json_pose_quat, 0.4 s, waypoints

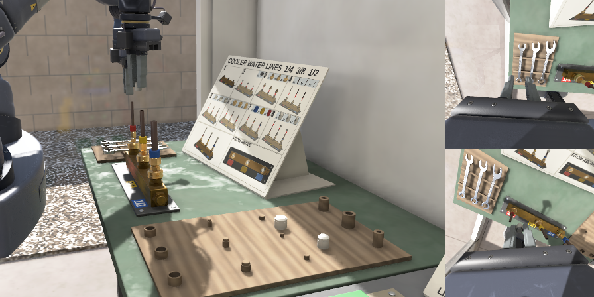R 393 253 999, 0 0 -100, 54 -84 0, 15. L 409 492 949, -1 0 -100, 0 -100 0, 24. Base. Camera 195 -843 1131, 34 91 -26, 94 -35 1
{"right": {"position": [0.393, 0.253, 0.999], "rotation": [0.001, 0.960, 0.279, 0.000], "gripper": 0.015}, "left": {"position": [0.409, 0.492, 0.949], "rotation": [0.000, 1.000, -0.002, -0.003], "gripper": 0.024}, "base": [0.000, 0.000, 0.000]}

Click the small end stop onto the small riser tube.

{"right": {"position": [0.380, 0.275, 0.990], "rotation": [0.002, 0.960, 0.279, -0.001], "gripper": 0.010}}
